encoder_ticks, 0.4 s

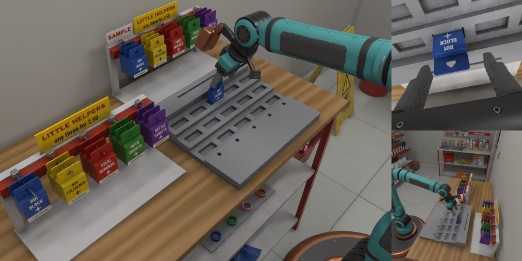R joints 24 -7 107 2 55 -5, 630 -241 152, 39 -14 -91, 33 94 0, 69. Camera 313 716 854, 28 -68 -68, -91 -40 2
2317,1972,3271,2073,2669,1992,69

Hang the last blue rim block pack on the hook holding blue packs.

2333,1976,3278,2078,2658,1974,69
